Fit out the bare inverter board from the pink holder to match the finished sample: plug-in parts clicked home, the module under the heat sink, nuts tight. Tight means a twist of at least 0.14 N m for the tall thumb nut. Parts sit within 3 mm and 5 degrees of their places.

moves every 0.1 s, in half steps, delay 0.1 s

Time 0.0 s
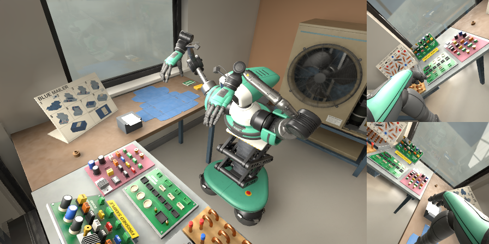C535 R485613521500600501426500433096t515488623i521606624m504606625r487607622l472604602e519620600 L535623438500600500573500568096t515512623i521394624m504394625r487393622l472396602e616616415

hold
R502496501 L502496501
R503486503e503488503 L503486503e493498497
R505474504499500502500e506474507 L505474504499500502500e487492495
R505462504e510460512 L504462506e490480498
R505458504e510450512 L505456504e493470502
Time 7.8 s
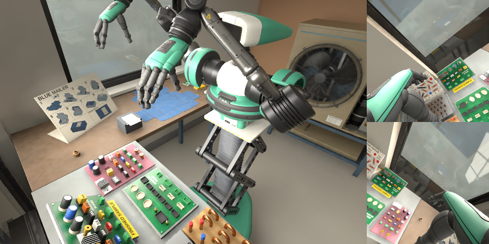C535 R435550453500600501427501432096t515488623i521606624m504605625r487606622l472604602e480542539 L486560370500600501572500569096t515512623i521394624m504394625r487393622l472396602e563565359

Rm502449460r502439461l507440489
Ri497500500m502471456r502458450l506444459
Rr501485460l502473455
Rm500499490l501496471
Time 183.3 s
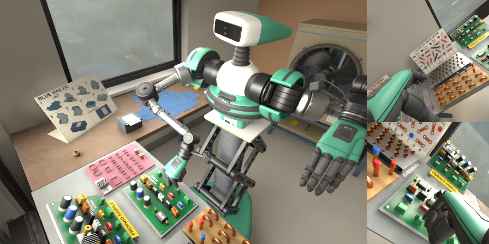C535 R492684394500600499429499430000t521544580i518546624m506544574r490540566l478539560e456615475 L582596338500600501572500569096t515512623i521394624m504394625r487393622l472396602e661595387

R501542515i499502501
R501542520i500502501
R502538518i499503501
R502524507i499503501
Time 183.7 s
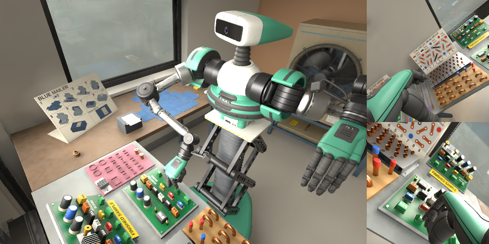C535 R492685394499600496429497430000t521544580i518545624m506544574r490540566l478539560e456616476 L583597339500600501572500569096t515512623i521394624m504394625r487393622l472396602e661595387

R502506501i499504501
R503494499
R503482499e499486491
R501482496
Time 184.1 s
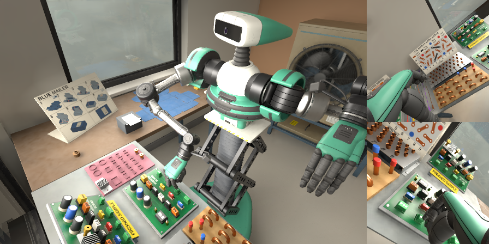C535 R492684394500600500429499430000t521544580i517548624m506544574r490540566l478539560e456616476 L582597338500600501572500569096t515512623i521394624m504394625r487393622l472396602e661595387

R501488498i500498500
Ri500497499
Ri500498500
Ri500501500
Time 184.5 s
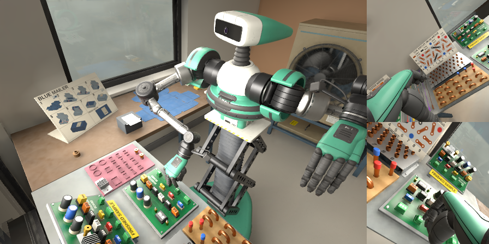C535 R493682393500600500429499430000t521544580i517547624m506544574r490540566l478539560e456614475 L582597338500600501572500569096t515512623i521394624m504394625r487393622l472396602e661595387

R486502486i500501500
R462504464
R456506458
R473506475i500502501
